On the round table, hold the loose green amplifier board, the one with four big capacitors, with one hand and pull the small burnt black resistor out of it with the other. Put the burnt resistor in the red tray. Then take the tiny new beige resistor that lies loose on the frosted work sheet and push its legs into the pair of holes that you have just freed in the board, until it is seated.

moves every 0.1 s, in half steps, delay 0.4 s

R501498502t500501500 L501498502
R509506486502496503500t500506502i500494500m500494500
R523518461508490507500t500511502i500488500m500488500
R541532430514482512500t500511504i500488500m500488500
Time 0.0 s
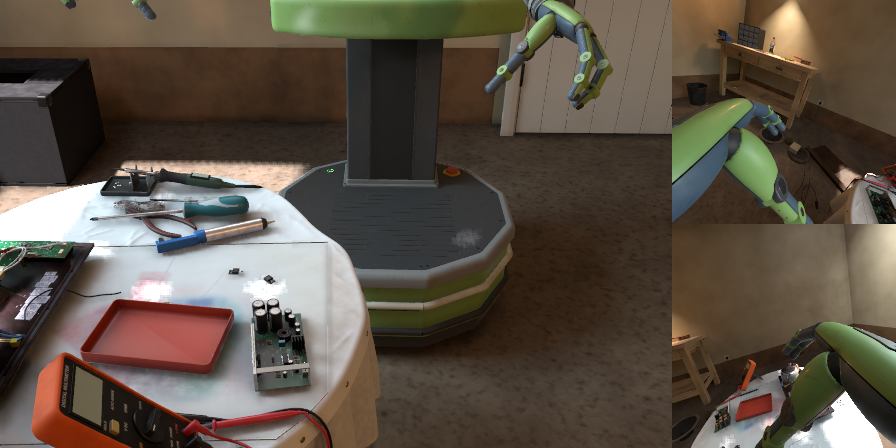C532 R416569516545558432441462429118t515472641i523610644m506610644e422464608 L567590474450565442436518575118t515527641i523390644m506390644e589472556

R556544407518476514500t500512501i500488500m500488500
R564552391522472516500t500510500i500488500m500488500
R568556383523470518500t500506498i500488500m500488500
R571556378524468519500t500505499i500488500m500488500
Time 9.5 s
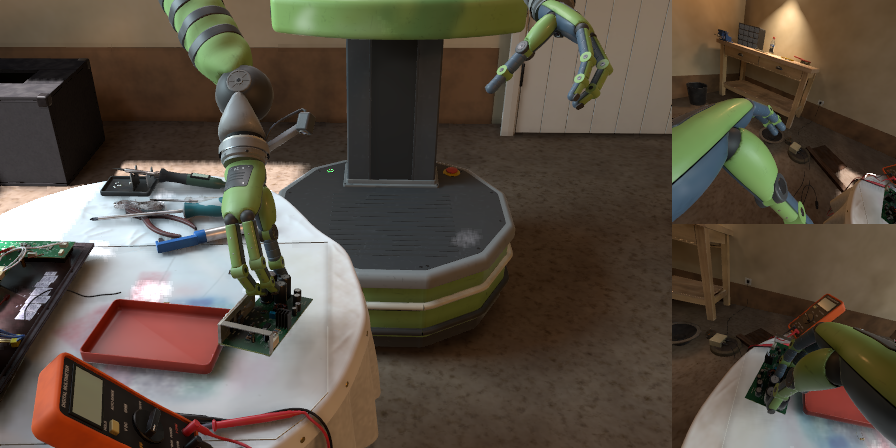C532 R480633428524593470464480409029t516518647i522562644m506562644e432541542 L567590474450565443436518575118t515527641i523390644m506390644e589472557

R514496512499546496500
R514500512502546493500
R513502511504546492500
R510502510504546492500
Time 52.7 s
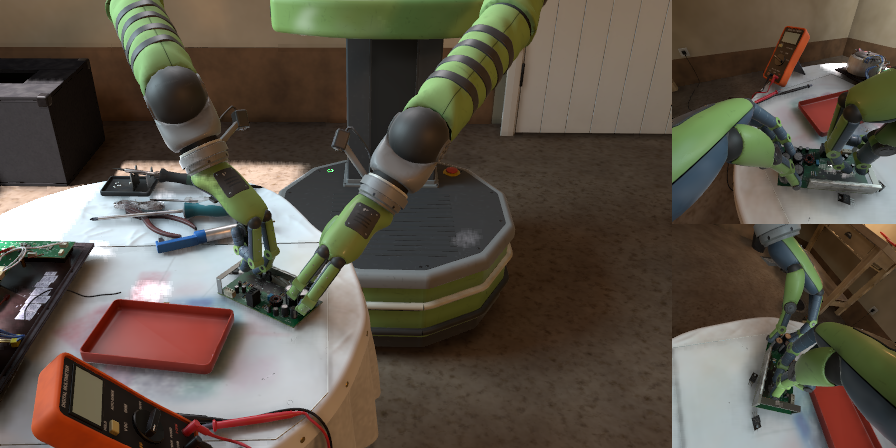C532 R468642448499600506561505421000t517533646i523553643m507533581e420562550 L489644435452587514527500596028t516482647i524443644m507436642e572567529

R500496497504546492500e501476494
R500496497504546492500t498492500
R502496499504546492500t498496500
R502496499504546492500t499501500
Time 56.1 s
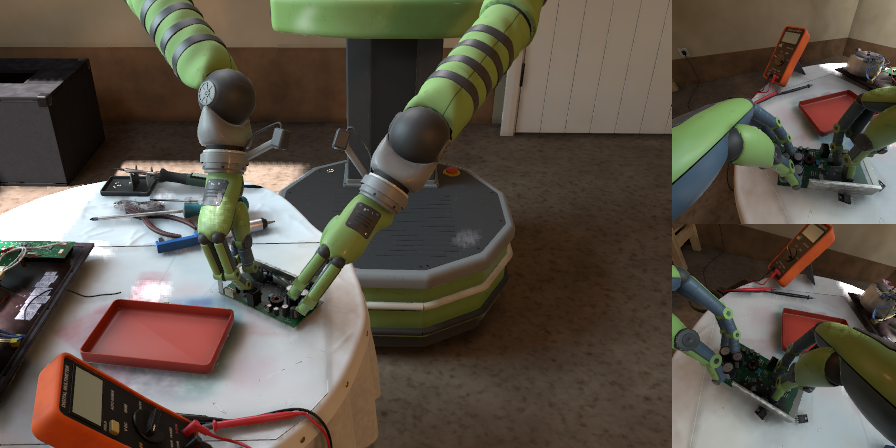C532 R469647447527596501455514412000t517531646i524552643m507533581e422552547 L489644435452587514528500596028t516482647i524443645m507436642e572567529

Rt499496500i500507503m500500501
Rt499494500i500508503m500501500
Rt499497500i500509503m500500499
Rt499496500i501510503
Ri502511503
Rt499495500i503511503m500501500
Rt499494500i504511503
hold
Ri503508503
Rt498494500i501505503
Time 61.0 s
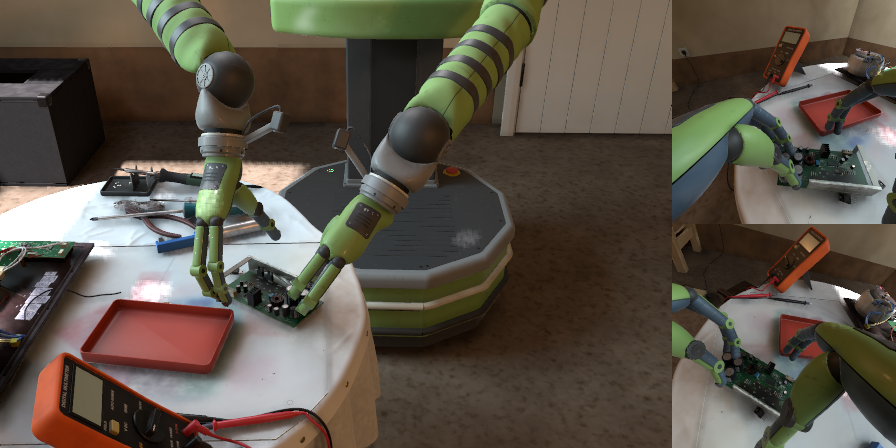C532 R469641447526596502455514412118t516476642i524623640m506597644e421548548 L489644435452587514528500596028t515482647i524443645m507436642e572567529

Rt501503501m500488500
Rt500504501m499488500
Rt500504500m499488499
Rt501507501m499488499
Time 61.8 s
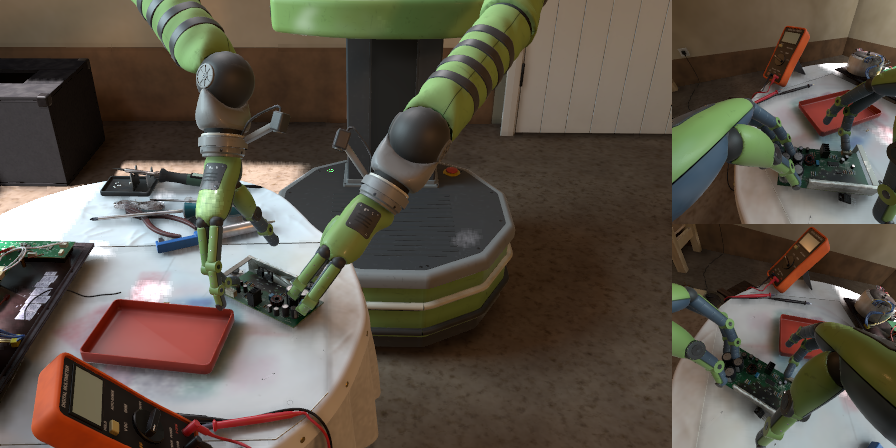C532 R469641447526596502455514412098t517485645i524626639m506569646e421548548 L489644435452587514528500596028t516482647i524443645m507436642e572567529

R506498501496504505500
R511498502488510511500t501504500e508502494
R518498501483514517500t501504500
R521498502480516520500
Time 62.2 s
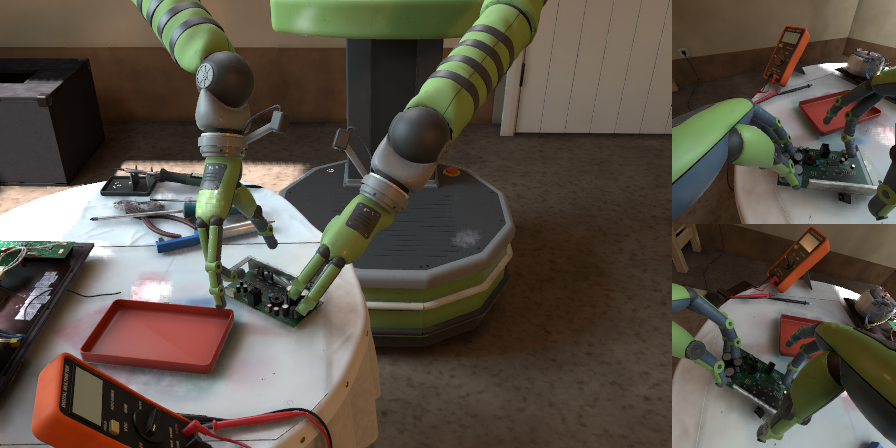C532 R469641447526596502455514412087t517489646i524626639m506556644e421548548 L489644435452587514528500596028t516482647i524443645m507436642e572567529

R523498501478516521500t501508500
R522500499477518519500t501508500
R519508499480514517500t501508499
R513518501487510512500t501510500
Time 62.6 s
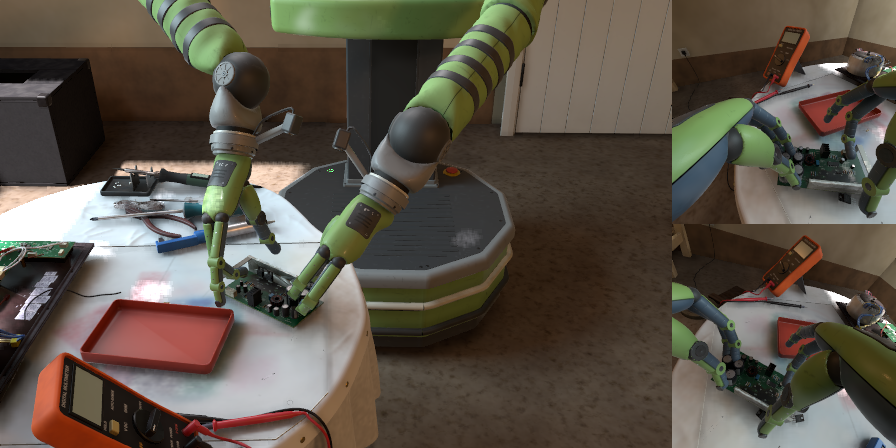C532 R470641447519598493448504415082t518493647i524626639m506555644e423548547 L489644435452587514528500596028t516482647i524443645m507436642e572567529

R508518501t501512500
Rt502514501
Rt502515500
R500502500498500501500t502517500
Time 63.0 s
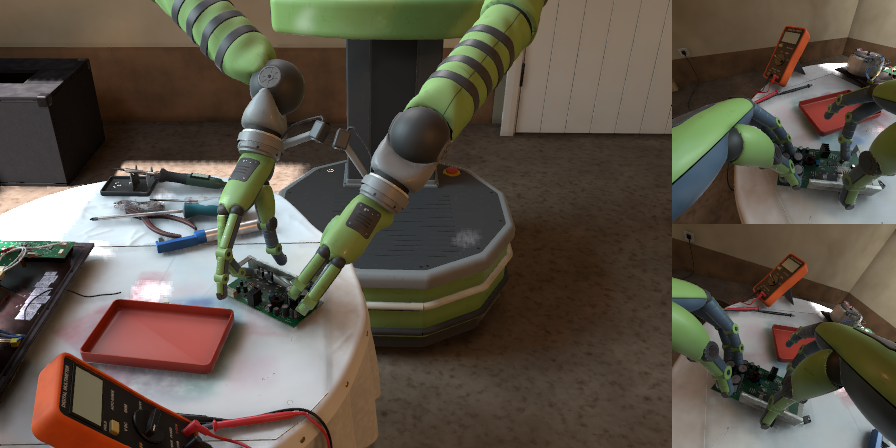C532 R473642446508598481441489420073t519503646i524626639m506555644e427549544 L489644435452587514528500596028t516482647i524443645m507436642e572567529

Rt502517500
Rt502517499
Rt503517499
Rt501499500
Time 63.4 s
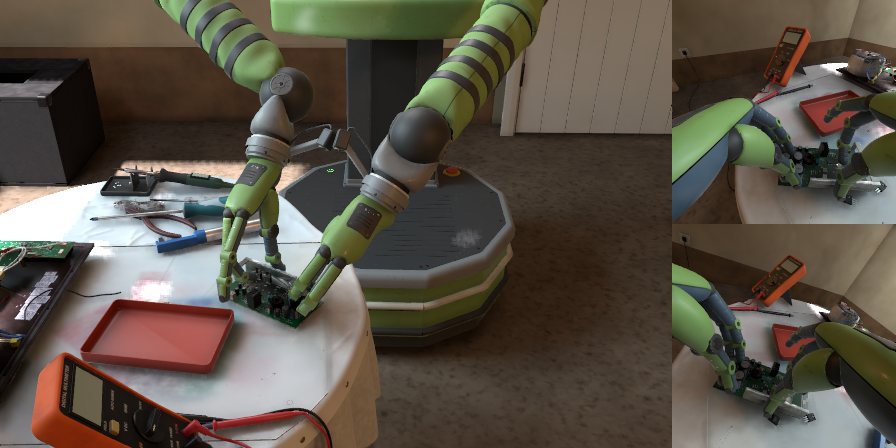C532 R474644446506598479441487420057t520518647i524626639m506555644e428550544 L489644435452587513527500596028t518481647i524441645m507436642e572567529

Rt499484500
Rt499483500 Lt497477499i496520492
Rt498483499 Li496521492
Rt499491499 Li496522491
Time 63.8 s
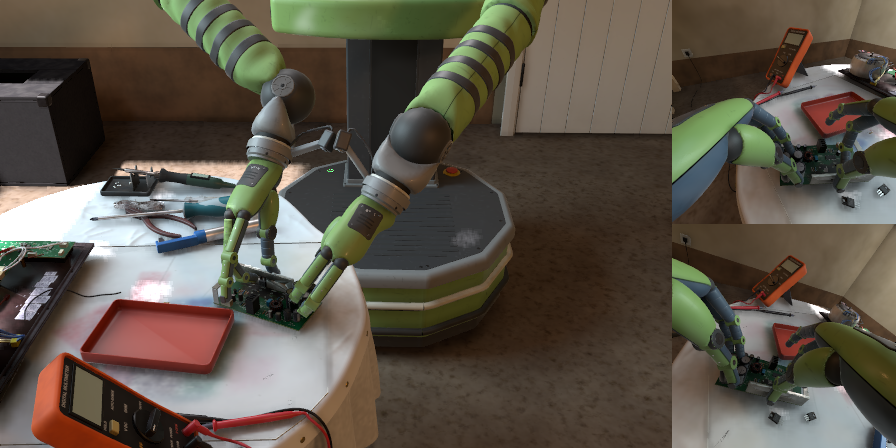C532 R474644446506598479441487420049t521527647i524626639m506555644e428550544 L489644434451586512526501597028t520480648i524440645m507436642e572567529

Rt500499500
Rt501505500
Rt501506501 Lt499477499i496520492
hold
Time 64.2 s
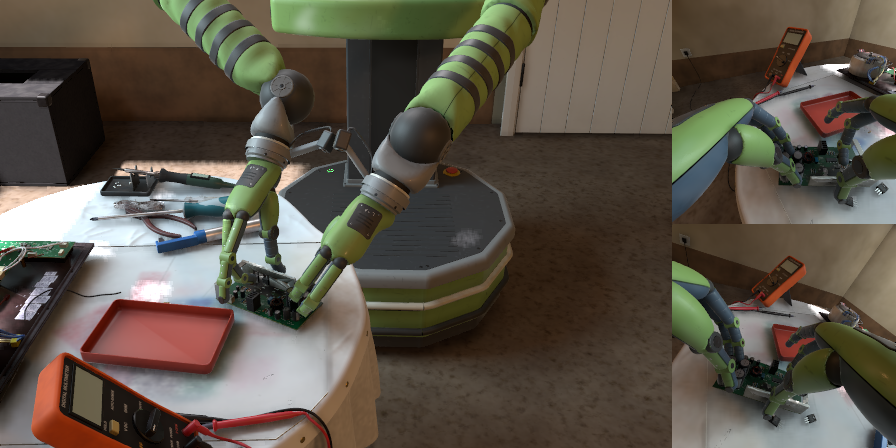C532 R473644445506598479441487420070t519506646i524626639m506555644e428550544 L489644435452587513527500596028t517481647i524441645m507435642e573567529

Rt500502500
Rt500503500 Li496521491m500504499
Rt501506500
Rt501508500
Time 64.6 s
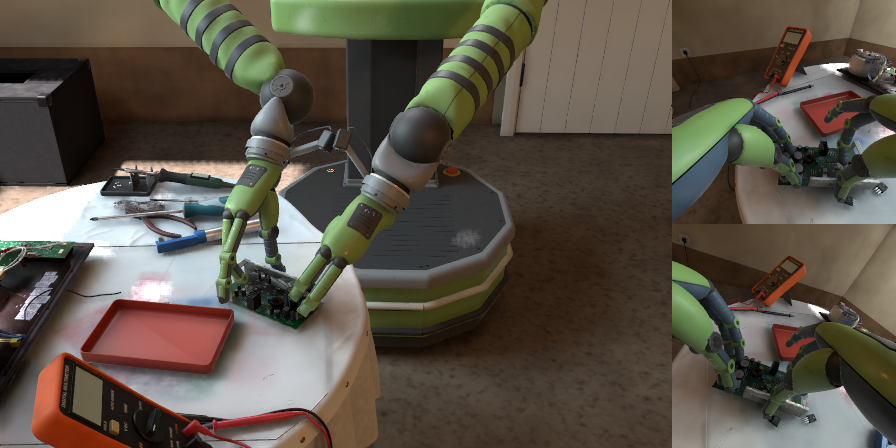C532 R473644446506598479441487420064t520512647i524626639m506555644e428550544 L489644435452587513527500596028t517481647i524441645m507435642e572567529

Li496520492
Rt501505500 Lt499477500i496519493
R499492498t500501500
R499482498t500497500 L502510509
R499474498t499493500 Lt498477499i497521492
R500470500t499491499
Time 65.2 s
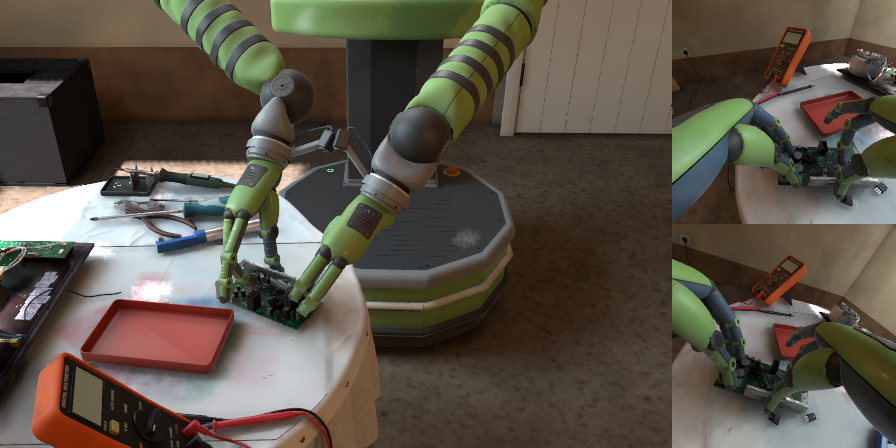C532 R473644446506598479441487420059t520516647i524626639m506555644e428550544 L489644435452587513527500596028t517480647i523441645m507435642e572567529

R501474502t500495500
R501482502t500501500
hold
Rt500504500
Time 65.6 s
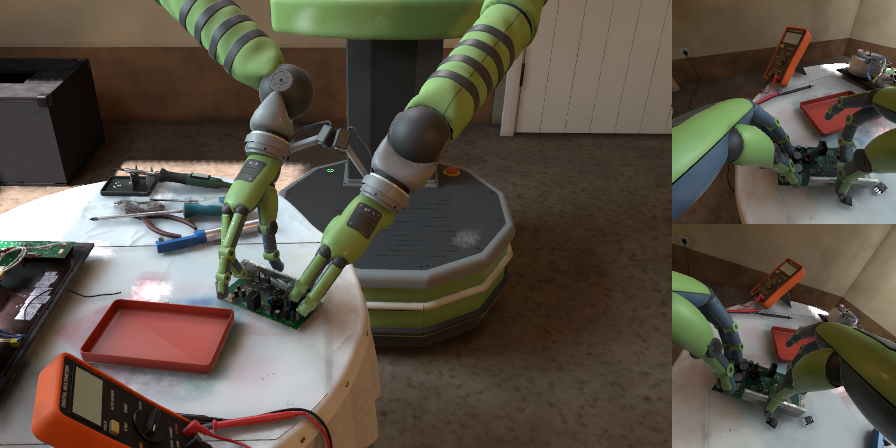C532 R473641445506598479441487421065t520510647i524626639m506555644e428548544 L489644435452587513527500596028t515481647i523441645m507435642e572567529

hold
hold
Rt501508500
Rt502517500
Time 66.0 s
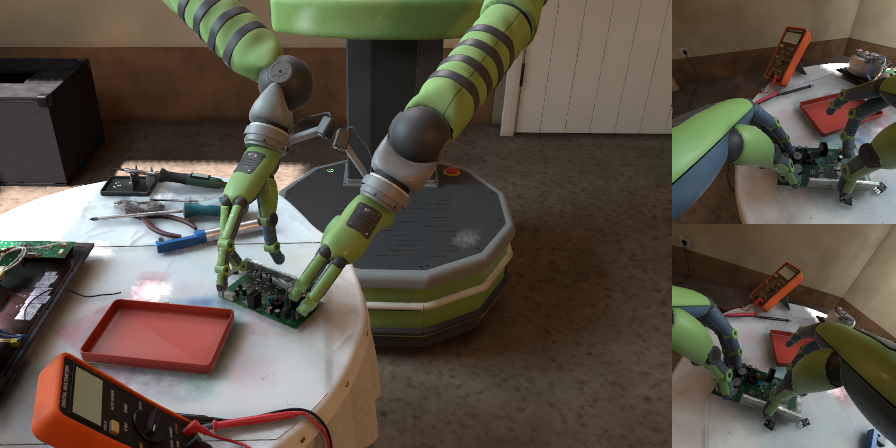C532 R473639445506598479441487420063t520512647i524626639m506555644e427547544 L489644435452587514527500596028t515481647i523441645m507435642e572567529

Rt502517500
hold
hold
hold
hold
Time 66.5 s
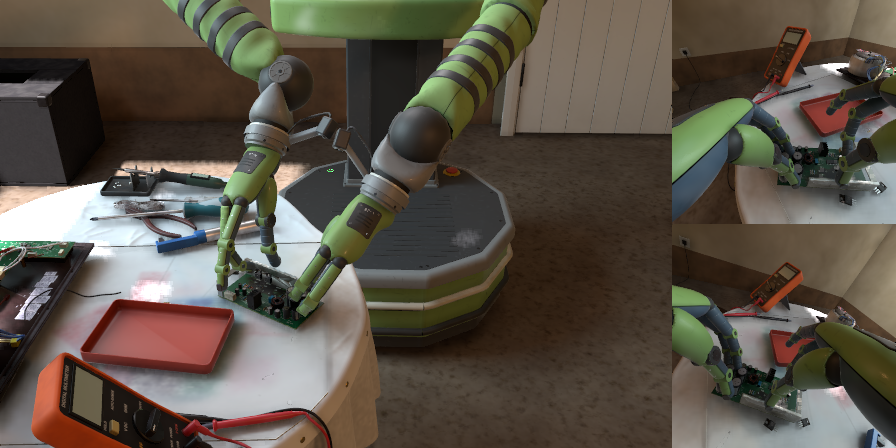C532 R473639446506598479441487420049t521526647i524626639m506555644e427547544 L489644435452587514527500596028t515481647i523441645m507435642e572567529

hold
hold
Rt493501499
hold
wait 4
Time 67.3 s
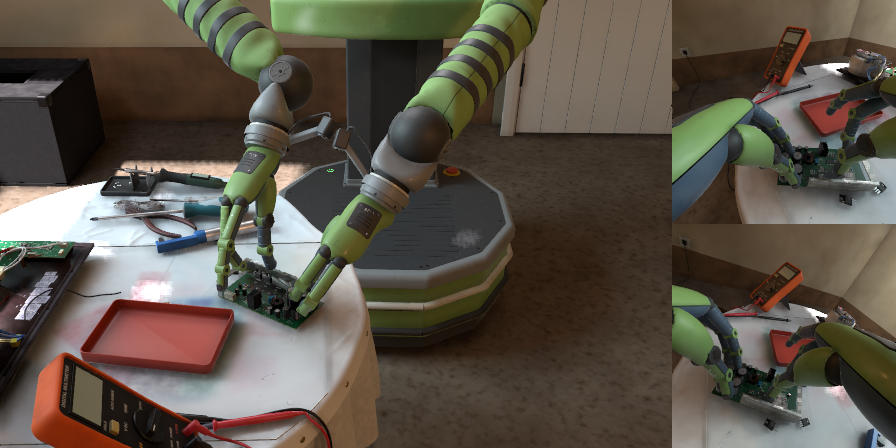C532 R473639446506598479441487420044t518531646i524626639m506555644e427547544 L489644435452587514527500596028t515481647i523441645m507435642e572567529

Rt500499500
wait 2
R501502494500498500500
R500506490500494500500
R500514490
R499518496
R499518498
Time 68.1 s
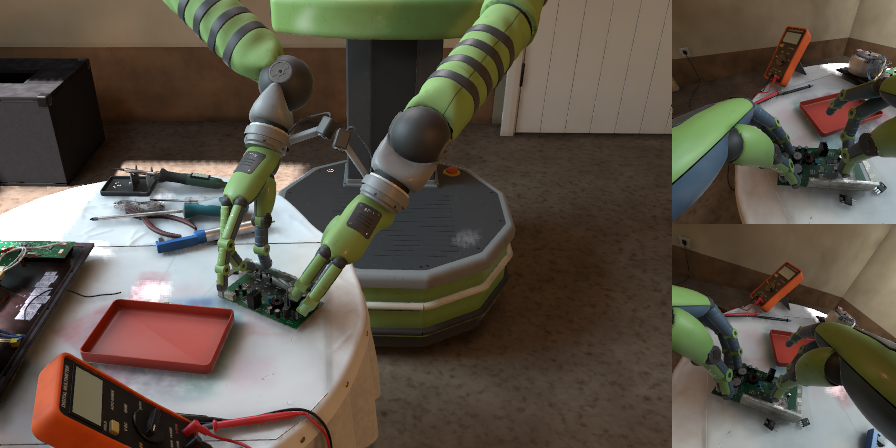C532 R473639445506598479441487420043t515533646i524626639m506555644e427547544 L489643435452587514527500596028t515481647i523441645m507435642e572567529

R500516500
hold
hold
hold
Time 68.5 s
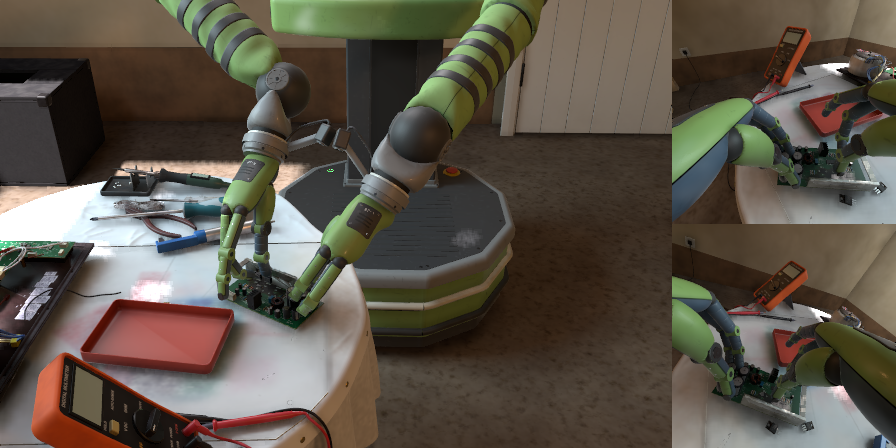C532 R473642444507598479443487419043t515533646i524626639m506555644e428549544 L489644435452587514527500596028t515481647i523441645m507435642e572567529

hold
R501504502
R501510502
R501512502
R501512502
R500508500
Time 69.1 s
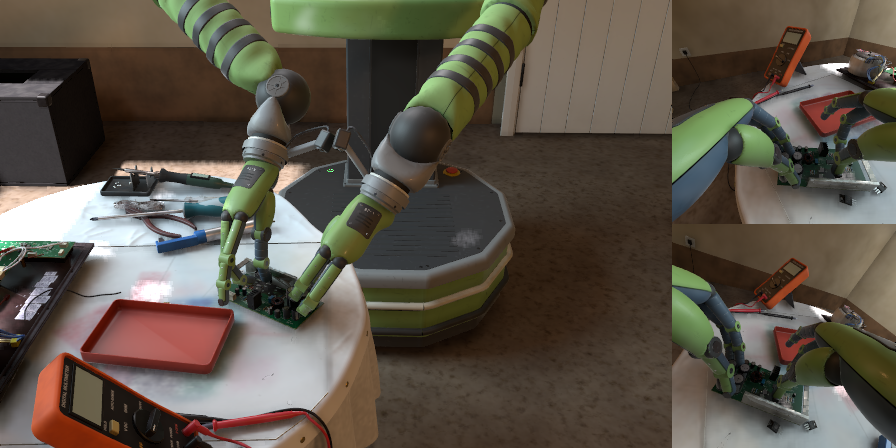C532 R473644444507598479443487419043t515533646i524626639m506555644e428550543 L489643435452587514527500596028t515481647i523441645m507435642e572567529

R500506500
hold
hold
R501500502t499499500
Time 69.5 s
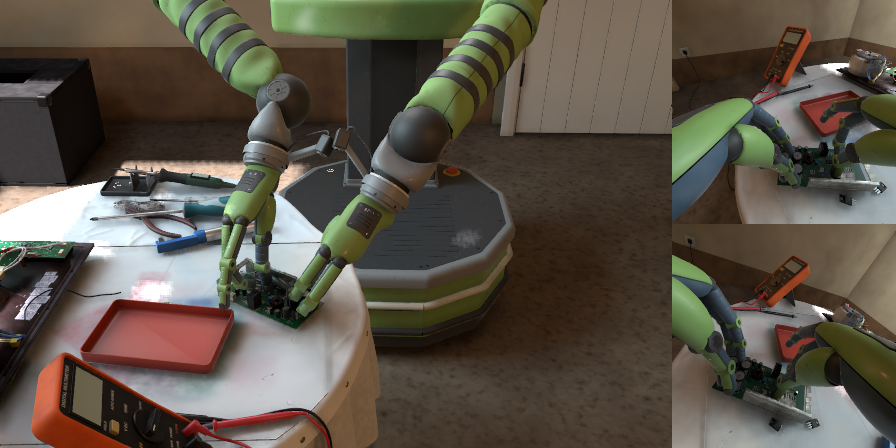C532 R473646444507598479443487419043t515533646i524626639m506555644e429551543 L489643435452587514527500596028t515481647i523441645m507435642e572567529

hold
Rt498500500
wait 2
Rm500492501
Rt501501500
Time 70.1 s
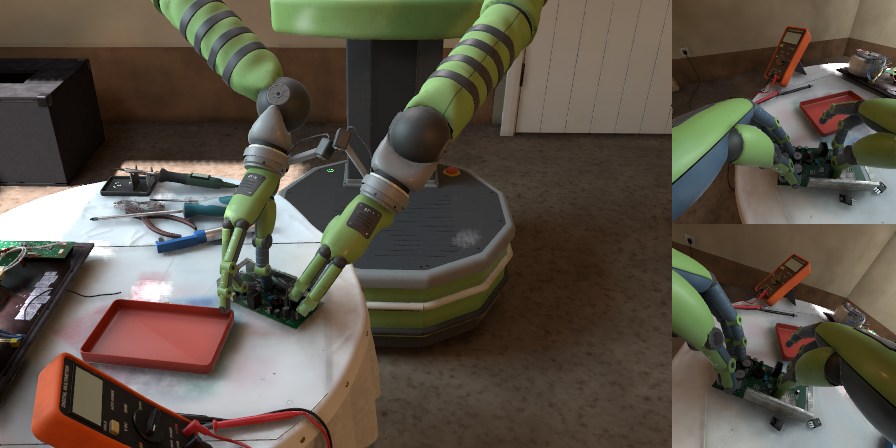C532 R473647444507598479443487419043t514532646i524626639m506555644e429551543 L489643435452587514527500596028t515481647i523441645m507435642e572567529

hold
Rt502502500
Rm500498500
Rm500497500
hold
Rt499502500
Rt498502500
Rt497502500
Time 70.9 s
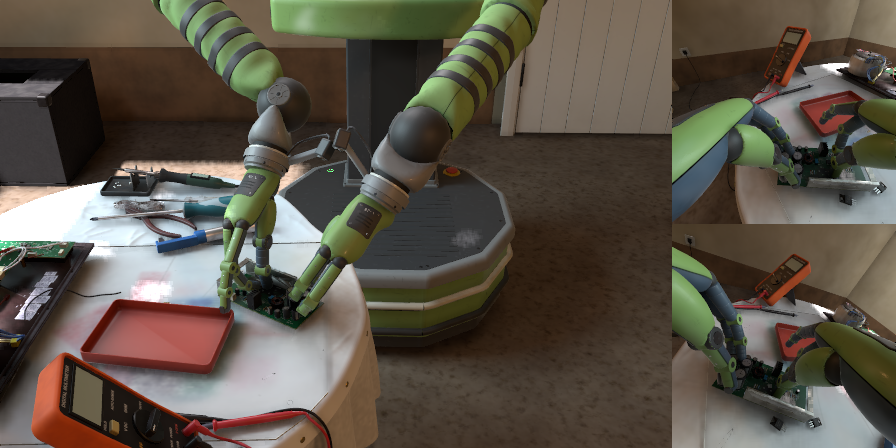C532 R473647444507598479443487419038t515533646i524626639m506546645e429551543 L489643435452587514527500596028t515481647i523441645m507435642e572567529

hold
hold
R497500502
hold
R497502502
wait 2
Rt502501500m499495495
Rt503503499
Rt503505499
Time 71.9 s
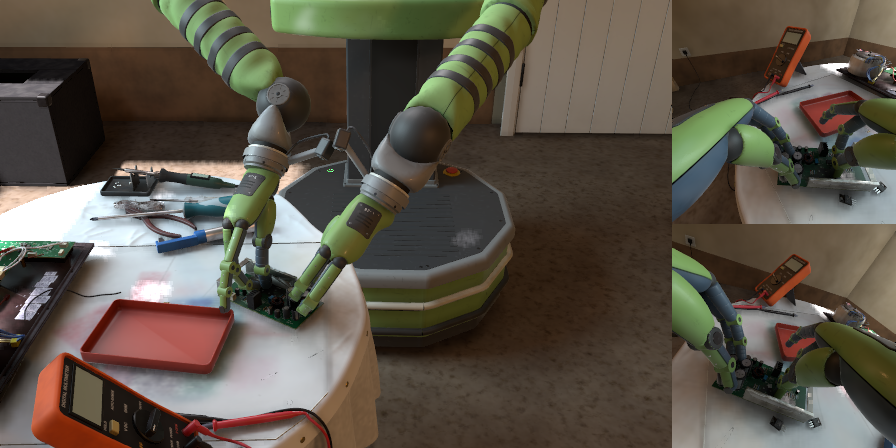C532 R473647444507598479443487419039t514533646i524626639m506546645e429551543 L489643435452587514527500596028t515481647i523441645m507435642e572567529

R500500503t501507499m500496497
Rt499506499m500496497
Rt495503500
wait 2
Rt498497500
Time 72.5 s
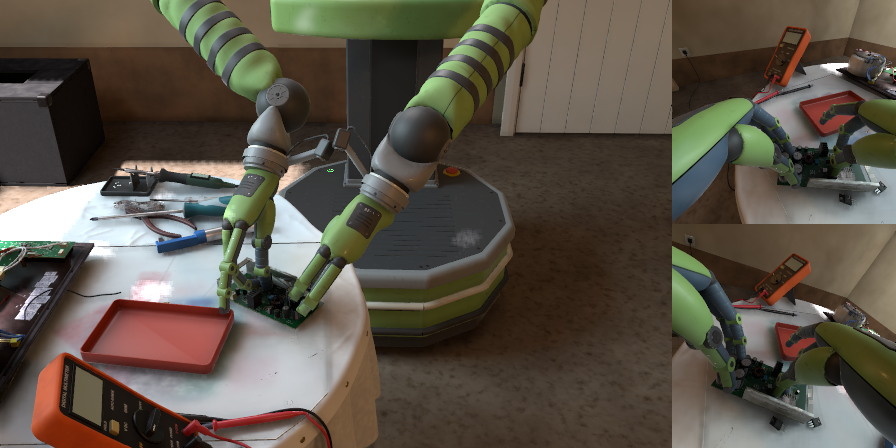C532 R473647444507598479443487419035t518535646i524626639m506545642e429552543 L489643435452587514527500596028t515481647i523441645m507435642e572567529

Rt498497500
Rt497498500
Rt497501500m500497498
Rt497503499m500497497
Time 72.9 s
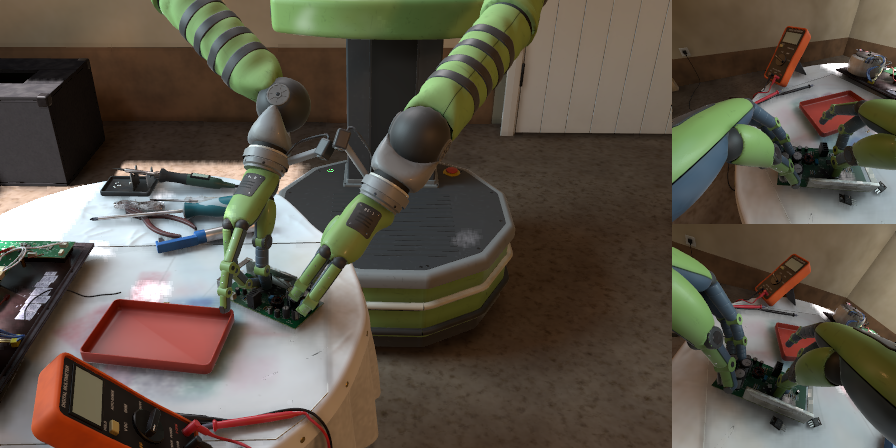C532 R473647444507598479443487419038t516532646i524626639m506544641e429551543 L489643435452587514527500596028t515481647i523441645m507435642e572567529

Rt497505499m500496496
R500496503
R498490501
R498486501t501500500
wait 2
Rt499500500
